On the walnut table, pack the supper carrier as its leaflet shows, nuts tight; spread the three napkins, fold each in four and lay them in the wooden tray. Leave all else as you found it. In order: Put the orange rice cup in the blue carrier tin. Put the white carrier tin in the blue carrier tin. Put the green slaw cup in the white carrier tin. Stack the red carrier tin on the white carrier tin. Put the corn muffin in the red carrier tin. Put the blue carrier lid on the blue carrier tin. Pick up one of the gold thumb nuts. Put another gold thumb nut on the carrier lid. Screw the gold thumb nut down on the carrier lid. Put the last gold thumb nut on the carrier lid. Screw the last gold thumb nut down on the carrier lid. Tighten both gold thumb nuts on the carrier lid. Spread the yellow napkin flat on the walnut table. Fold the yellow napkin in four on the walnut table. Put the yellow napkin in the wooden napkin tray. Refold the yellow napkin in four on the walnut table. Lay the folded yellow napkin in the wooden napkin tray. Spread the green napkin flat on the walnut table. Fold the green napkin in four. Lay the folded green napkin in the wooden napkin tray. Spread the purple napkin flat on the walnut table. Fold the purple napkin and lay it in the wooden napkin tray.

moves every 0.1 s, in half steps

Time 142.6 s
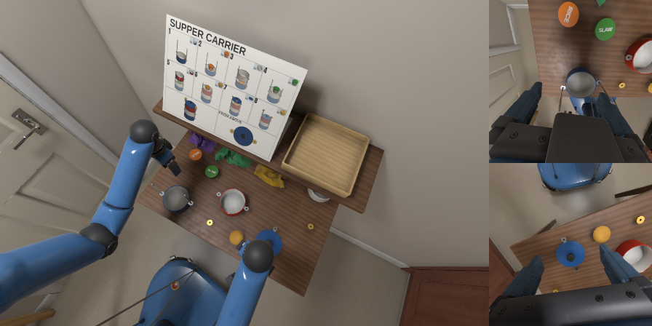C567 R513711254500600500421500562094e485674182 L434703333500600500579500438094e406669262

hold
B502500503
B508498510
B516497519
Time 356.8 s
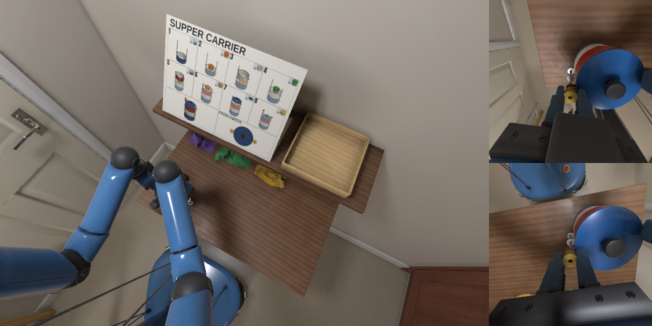C567 R449716308500600500411500545023e474665232 L417717318500600500574500433022e389673245

hold
hold
hold
hold
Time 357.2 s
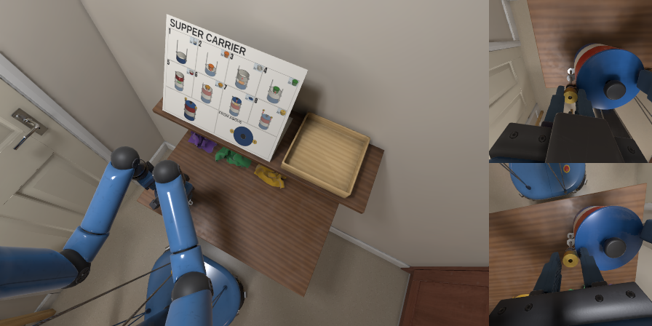C567 R449716308500600500411500545034e474665232 L417717318500600500574500433022e389673245

R500500500500494500500
R500500500500458500500
R500500500500420500500
R500498500500404500500
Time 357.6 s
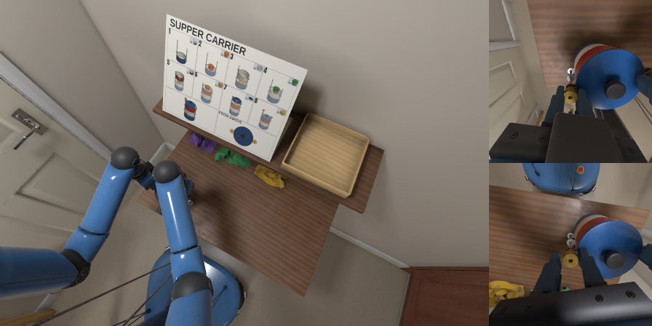C567 R449716308500600500400500506034e474665232 L417717318500600500574500433022e389673245

R500498500500402500500
R500500500500402500500
R500500500500402500500
R500500500500402500500
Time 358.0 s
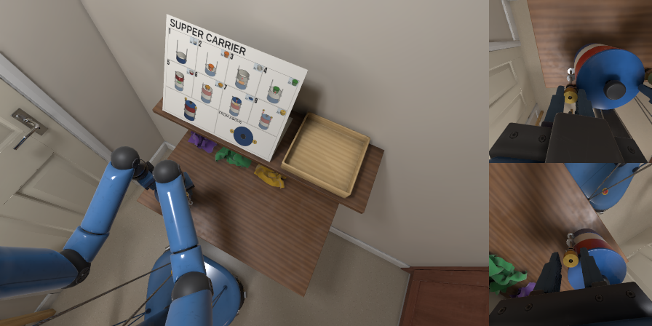C567 R449716308500600500423500436034e474665232 L417717318500600500574500433022e389673245

R500500500500402500500
R498500499500402500500
R498498499500400500500
R500498500500400500500
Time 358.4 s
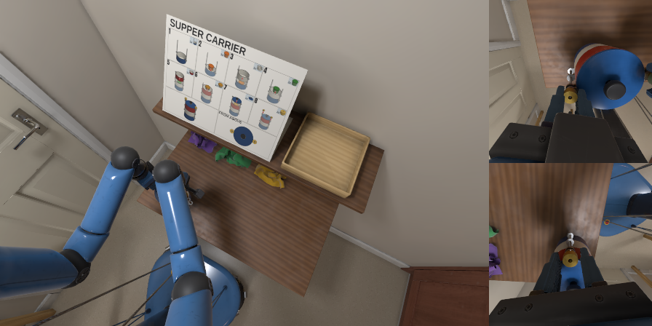C567 R449716308500600500478500402034e474665232 L417717318500600500574500433022e389673245

R500500500500402500500
R500500500500402500500
R500500500502402501500
R500500500502402501500
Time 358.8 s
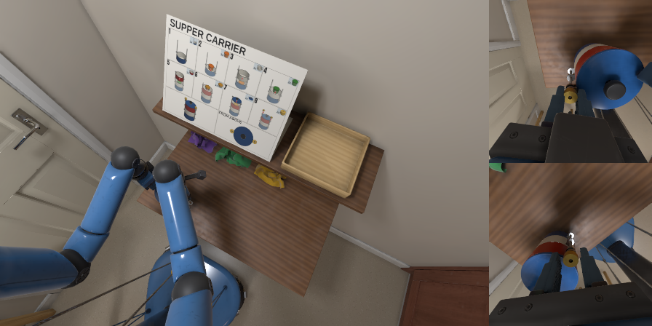C567 R449716308500600500559500419034e474665232 L417717318500600500574500433022e389673245

R500500500500402500500
R500498500500400500500
R500498500500408500500
R501500498500444500500
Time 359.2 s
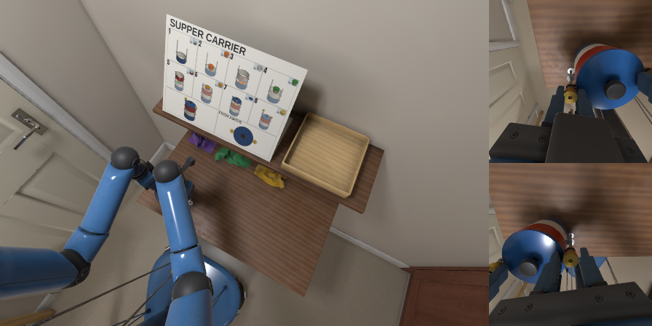C567 R449716308500600500595500470034e474665232 L417717318500600500574500433022e389673245

R500500500500480500500
R500500500
R500500500500500500466
hold
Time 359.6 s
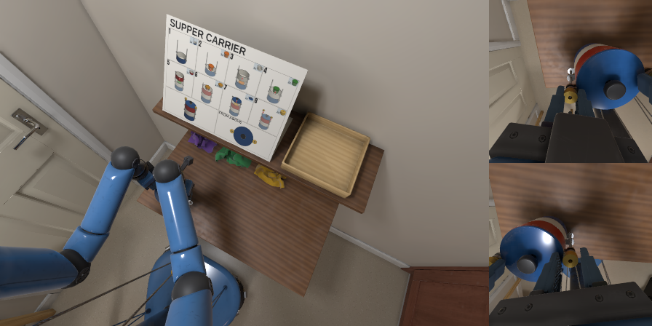C567 R449716308500600500598500479032e474665232 L417717318500600500574500433022e389673245

hold
hold
hold
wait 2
R500500500500508500500
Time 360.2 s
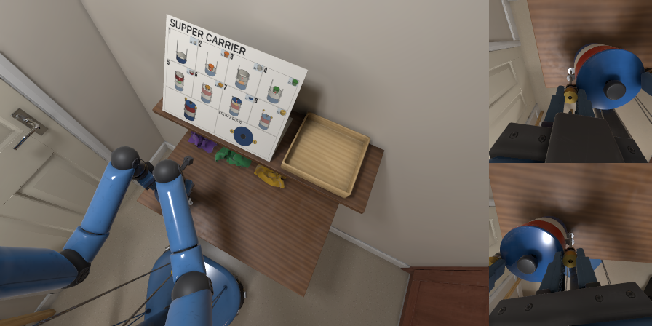C567 R449716308500600500598500478023e474665232 L417717318500600500574500433022e389673245

R500500500500538500500
R500500500500570500500
R500500500500586500500
R500500500500584500500
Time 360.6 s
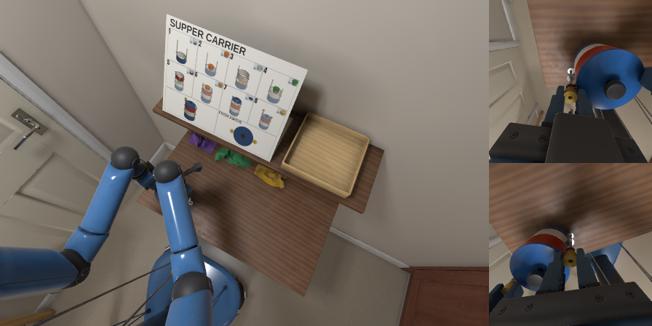C567 R449716308500600500573500432023e474665232 L417717318500600500574500433022e389673245

R500500500500564500500
R500500500500542500500
R500500500500532500500
R500500500500530500500
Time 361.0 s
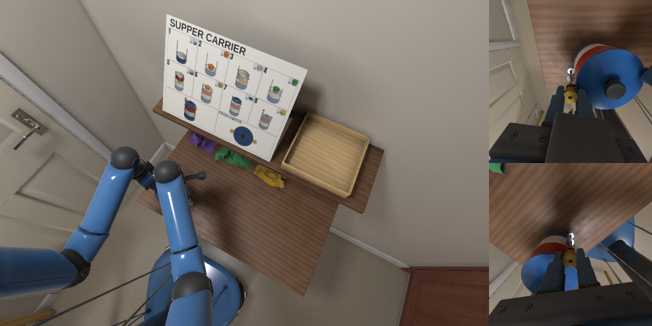C567 R449716308500600500547500412023e474665232 L417717318500600500574500433022e389673245

R500500500500528500500
R500500500500532500500
R500500500500554500500
R500500500500578500500
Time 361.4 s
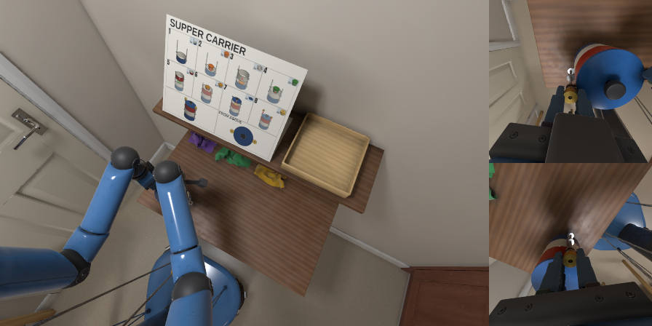C567 R449716308500600500514500401023e474665232 L417717318500600500574500433022e389673245

R500500500498588499500
R500500500498588499500
R500500500500588500500
R500500500500588500500
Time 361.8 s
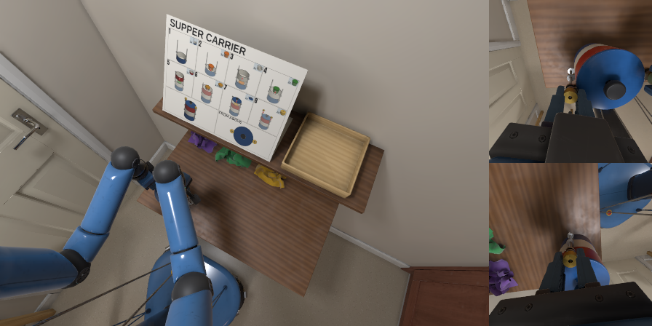C567 R449716308500600500449500414023e474665232 L417717318500600500574500433022e389673245

R500500500500590500500
R500500500500590500500
R500500500500588500500
R500500500500588500500
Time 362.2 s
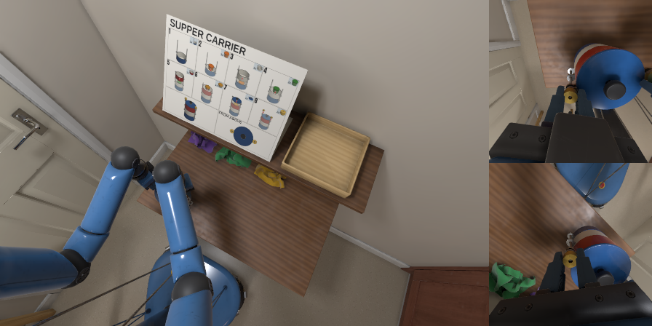C567 R449716308500600500409500458023e474665232 L417717318500600500574500433022e389673245

R500500500500590500500
R500500500500590500500
R500498500500588500500
R500498500499582502500
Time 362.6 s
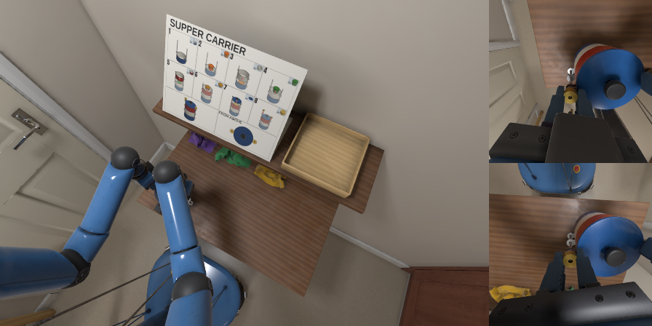C567 R449717308500600500403500524023e474665232 L417717318500600500574500433022e389673245

R500498500499552502500
R500498500500518500500
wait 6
R500496500500500500511
hold
